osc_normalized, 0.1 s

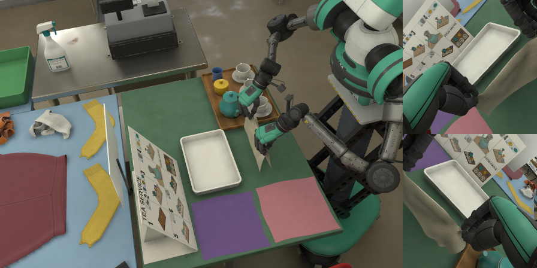R 418 -87 151, 0 1 -100, 96 26 0, 0, tips 15 34 123, 23 46 124, 4 46 124, -13 46 122, -28 49 110. L 415 91 154, 1 1 -100, -97 26 -1, 0, tips 15 -35 124, 22 -47 124, 4 -46 125, -12 -47 122, -28 -49 110. Base. Camera 778 996 1282, -10 -67 -73, -97 22 -7

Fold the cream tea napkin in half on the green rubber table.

[0.035, 0.000, 0.000, 0.000, 0.000, 0.000, 1.00, 0.000, 0.000, 0.000, 0.000, 0.000, 0.000, 0.000, 0.000, 0.000, 0.000, 0.000, 0.000, 0.000, 0.000, 0.000, 0.036, 0.000, 0.003, 0.000, 0.000, 0.000, 1.00, 0.000, 0.000, 0.000, 0.000, 0.000, 0.000, 0.000, 0.000, 0.000, 0.000, 0.000, 0.000, 0.000, 0.000, 0.000, 0.000, 0.000, 0.000]
